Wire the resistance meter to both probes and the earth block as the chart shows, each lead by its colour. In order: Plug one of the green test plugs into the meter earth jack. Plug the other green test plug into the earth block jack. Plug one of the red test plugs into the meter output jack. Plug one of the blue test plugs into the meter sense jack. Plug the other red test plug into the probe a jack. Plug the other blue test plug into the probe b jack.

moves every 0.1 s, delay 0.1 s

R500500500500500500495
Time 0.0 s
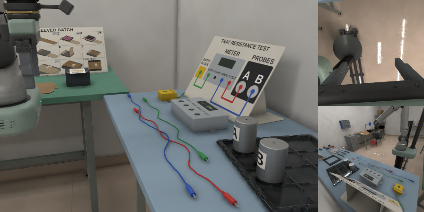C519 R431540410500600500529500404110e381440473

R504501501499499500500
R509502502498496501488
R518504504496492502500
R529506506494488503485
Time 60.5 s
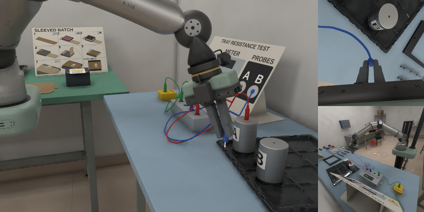C519 R537566398532593483574464444010e433487428

R518492506512511491500
R518493507513511491500
R518494506513512491500
R519494506513512491500
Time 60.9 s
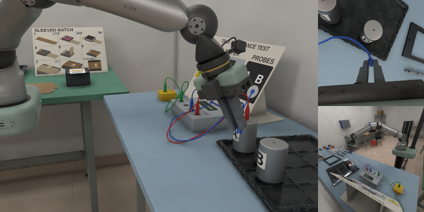C519 R546562400544590495555469423010e435491426

R519496507513511492500
R519496507512511492500
R520498508512511491500
R520499507513511491500
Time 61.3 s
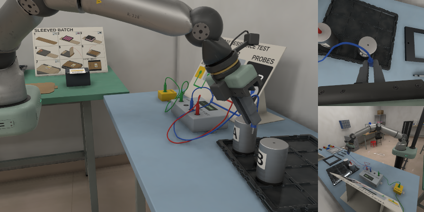C519 R553560403553585502539478411010e436494425

R519501506513512491500e503512494
R519503507512511492500
R516507506511509493500
R514511505509508494500
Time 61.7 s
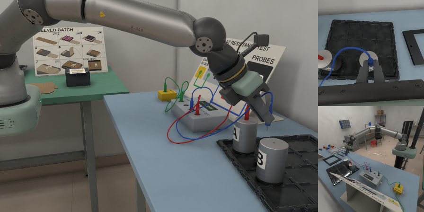C519 R563561406566575508519494402010e438501423

R508510503505505496500
R504508502502502498500
R501506500
R501505500
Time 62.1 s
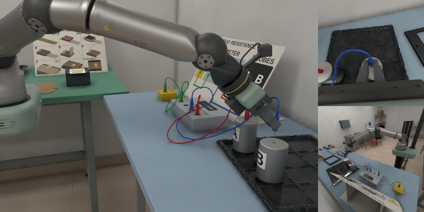C519 R566565407570571509512500401010e439504423

hold
hold
hold
R500504500
R501509500500500499500
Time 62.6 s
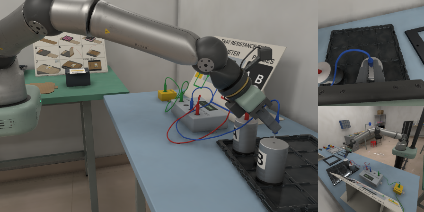C519 R566566408570571509512500401010e439505423

R501510500
R500507500
R500508500
R500511500500500501500
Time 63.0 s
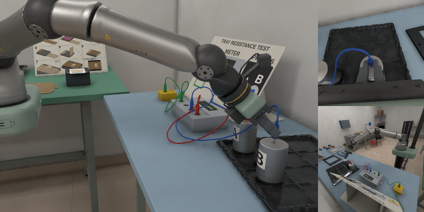C519 R567569408571570509512500401010e440506422

R500514500
R500514500499500502500
R500513500
hold
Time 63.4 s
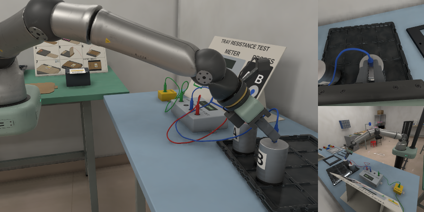C519 R567572408571570508512499401010e440507422

R500505500500500501500
R500501500500500500500
R500500500
hold
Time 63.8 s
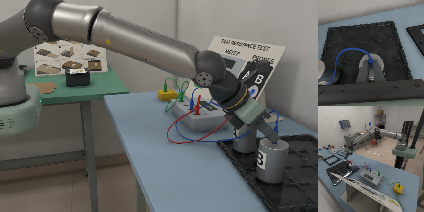C519 R567572408571570508512499401010e440507422

hold
R500500500500500500514
hold
hold
hold
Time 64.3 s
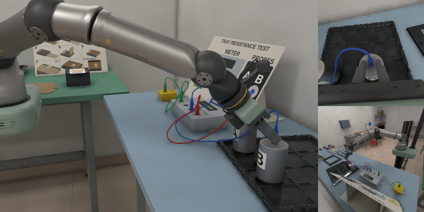C519 R567572408571570508512499401024e440507422

R498498500
R494494499
R488488498
R481481498
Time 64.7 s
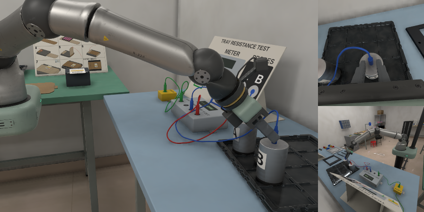C519 R564570407571570508512499401024e437504421

R477473497500500500511
R477467497
R479463498501500501514
R481462498
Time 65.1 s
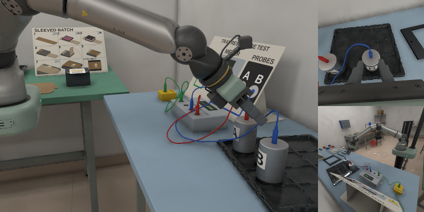C519 R555558406571570508512499401048e429493419

R485468498500500500506
R490478499
R495488500
R498495499
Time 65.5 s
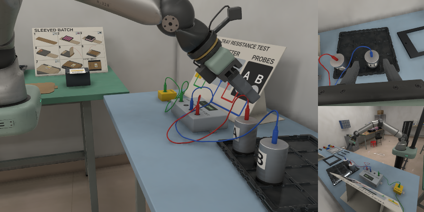C519 R549545406571570508512499401055e421483420

hold
hold
hold
hold
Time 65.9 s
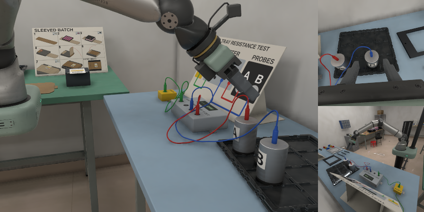C519 R549545406571570508512499401055e421483420

hold
hold
hold
hold
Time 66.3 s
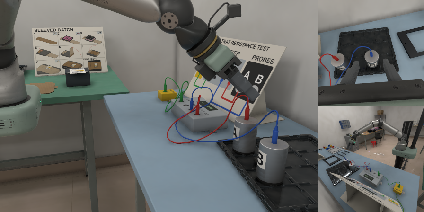C519 R549545406571570508512499401055e421483420

done
